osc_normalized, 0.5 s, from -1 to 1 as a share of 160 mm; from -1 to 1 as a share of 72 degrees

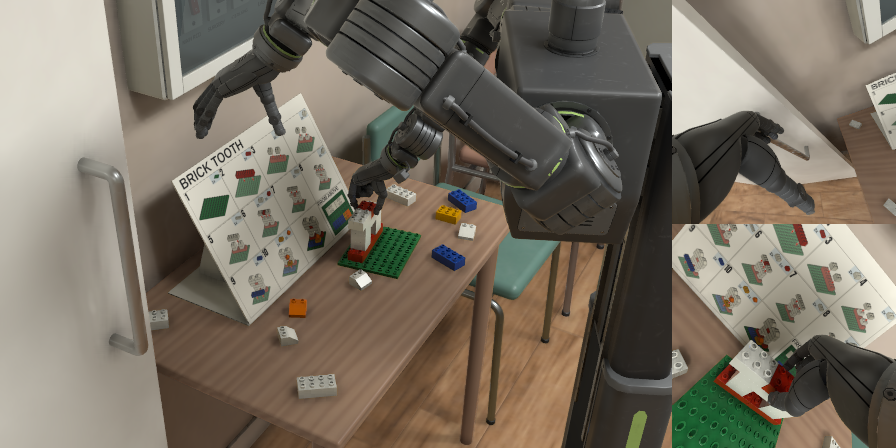R 329 -426 97, 0 -1 -100, 96 -28 0, 16, tips 12 20 104, 13 60 105, 6 37 54, -8 36 48, -18 35 43. L 471 54 517, 0 0 -100, -100 0 0, 81, tips 13 10 103, 18 -89 104, 3 -90 105, -11 -90 102, -24 -88 86. Base. Camera 248 1093 1058, 8 -83 -55, -100 -10 0

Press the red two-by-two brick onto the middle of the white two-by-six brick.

[-0.002, 0.009, 0.096, 0.000, 0.000, 0.000, 0.23, 0.002, -0.086, 0.002, -0.002, 0.075, 0.000, 0.000, -0.003, 0.026, 0.000, -0.009, 0.011, 0.002, -0.006, 0.016, 0.000, -0.006, 0.000, 0.000, 0.000, 0.000, -1.00, 0.000, 0.000, 0.000, 0.000, 0.000, 0.000, 0.000, 0.000, 0.000, 0.000, 0.000, 0.000, 0.000, 0.000, 0.000, 0.000, 0.000, 0.000]
